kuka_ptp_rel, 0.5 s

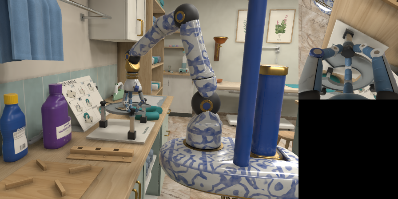R joints -1 11 -30 116 6 54 -28, 396 -166 167, 0 0 -100, 100 -7 0, 27, tips 0 -22 146, 18 10 146, -18 11 146. Torso joints 591. Base. Camera 121 964 452, 16 -97 -20, -98 -17 2

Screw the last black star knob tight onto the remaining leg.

PTP_REL {A1 -8.24, A2 1.36, A3 -9.36, A4 -0.26, A5 2.46, A6 0.63, A7 59.26}
GRIP(11.9)
SET_torso({t1 -1.4})
